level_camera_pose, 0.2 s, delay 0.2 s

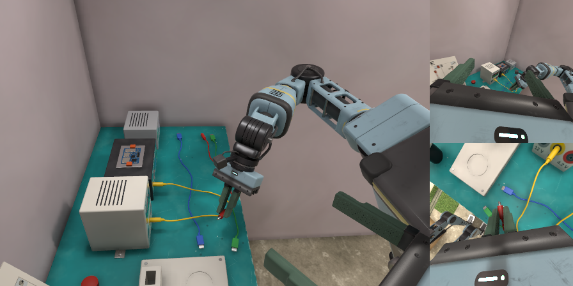R 53 603 513, -29 88 -39, -79 1 61, 11. L 116 262 199, -65 7 75, 76 1 66, 110. Base. Camera 1469, 3 61 79, 100 -5 0
R513651378471588461421501561011 L529565300435507575576501566110 B500500500

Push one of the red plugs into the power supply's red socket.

R498644384458588477452500588000 L529566300
